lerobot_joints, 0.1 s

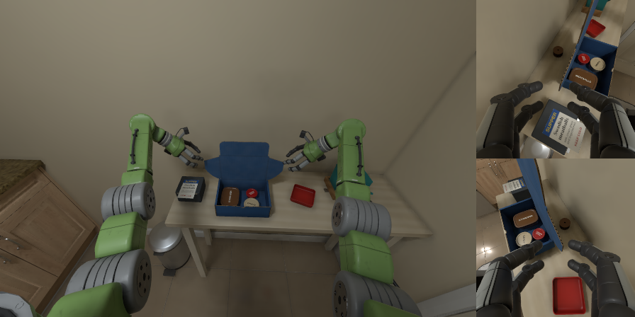R joints 16 41 45 24 85 -125 64, 707 -204 233, 25 60 -76, 91 -41 -2, 39, tips 18 -28 146, 18 28 146, -18 28 147, -18 -28 147. L joints 16 50 34 23 83 -122 59, 726 216 227, 25 -59 -76, -92 -39 1, 40, tips 18 28 146, 18 -28 146, -18 -28 147, -18 28 146. Torso joints 752. Base. Camera 123 2 729, 77 3 -64, 4 -100 0
{"right_j1.pos": 15.6, "right_j2.pos": 41.3, "right_j3.pos": 44.8, "right_j4.pos": 24.0, "right_j5.pos": 85.2, "right_j6.pos": -125.4, "right_j7.pos": 64.3, "right_grip.pos": 31, "right_thumb_x.pos": 18.4, "right_thumb_y.pos": -27.6, "right_thumb_z.pos": 146.5, "right_index_x.pos": 18.4, "right_index_y.pos": 27.6, "right_index_z.pos": 146.5, "right_middle_x.pos": -18.4, "right_middle_y.pos": 27.7, "right_middle_z.pos": 146.7, "right_ring_x.pos": -18.4, "right_ring_y.pos": -27.6, "right_ring_z.pos": 146.7, "left_j1.pos": 16.3, "left_j2.pos": 50.0, "left_j3.pos": 33.7, "left_j4.pos": 23.4, "left_j5.pos": 82.8, "left_j6.pos": -122.4, "left_j7.pos": 58.8, "left_grip.pos": 32, "left_thumb_x.pos": 18.4, "left_thumb_y.pos": 28.2, "left_thumb_z.pos": 146.3, "left_index_x.pos": 18.4, "left_index_y.pos": -28.0, "left_index_z.pos": 146.3, "left_middle_x.pos": -18.4, "left_middle_y.pos": -27.8, "left_middle_z.pos": 146.6, "left_ring_x.pos": -18.4, "left_ring_y.pos": 28.1, "left_ring_z.pos": 146.4, "t1.pos": 752.1, "forward.pos": 0.0, "left.pos": 0.0, "turn_left.pos": 0.0}

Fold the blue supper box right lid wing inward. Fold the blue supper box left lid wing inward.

{"right_j1.pos": 15.8, "right_j2.pos": 49.5, "right_j3.pos": 35.2, "right_j4.pos": 21.7, "right_j5.pos": 82.1, "right_j6.pos": -121.5, "right_j7.pos": 57.5, "right_grip.pos": 31, "right_thumb_x.pos": 18.4, "right_thumb_y.pos": -27.9, "right_thumb_z.pos": 146.5, "right_index_x.pos": 18.4, "right_index_y.pos": 27.9, "right_index_z.pos": 146.5, "right_middle_x.pos": -18.4, "right_middle_y.pos": 28.6, "right_middle_z.pos": 146.1, "right_ring_x.pos": -18.4, "right_ring_y.pos": -27.7, "right_ring_z.pos": 146.8, "left_j1.pos": 15.7, "left_j2.pos": 50.1, "left_j3.pos": 33.0, "left_j4.pos": 23.6, "left_j5.pos": 82.1, "left_j6.pos": -121.9, "left_j7.pos": 57.5, "left_grip.pos": 32, "left_thumb_x.pos": 18.4, "left_thumb_y.pos": 28.3, "left_thumb_z.pos": 146.3, "left_index_x.pos": 18.4, "left_index_y.pos": -28.2, "left_index_z.pos": 146.3, "left_middle_x.pos": -18.4, "left_middle_y.pos": -27.5, "left_middle_z.pos": 146.5, "left_ring_x.pos": -18.4, "left_ring_y.pos": 28.2, "left_ring_z.pos": 146.3, "t1.pos": 752.0, "forward.pos": -0.1, "left.pos": 0.0, "turn_left.pos": 0.0}
